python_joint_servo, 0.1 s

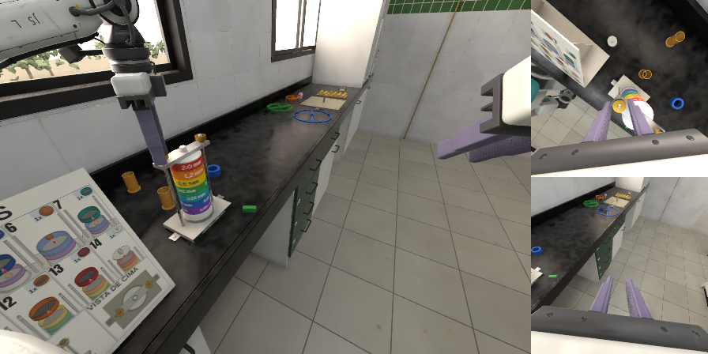R joints 128 41 -93 117 -98 77 68, 510 -103 1227, 73 16 -67, 21 -98 0, 30. L joints 147 63 -129 90 -67 104 155, 421 424 1145, 0 0 -100, 72 70 0, 39. Torso joints 377. Base. Head 25 34. Camera 150 38 1364, 75 35 -57, 43 -90 0
right.servo_j([2.243, 0.719, -1.617, 2.049, -1.706, 1.340, 1.192])
right.gripper.move(0.030)
left.servo_j([2.565, 1.102, -2.248, 1.569, -1.172, 1.814, 2.710])
left.gripper.move(0.039)
torso.move(0.377)
base.move(0.000, 0.000, 0.000)
head.move(0.441, 0.601)

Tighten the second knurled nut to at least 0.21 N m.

right.servo_j([2.242, 0.720, -1.618, 2.051, -1.707, 1.339, 1.193])
left.servo_j([2.616, 1.078, -2.328, 1.570, -1.142, 1.781, 2.990])
left.gripper.move(0.023)
head.move(0.439, 0.600)
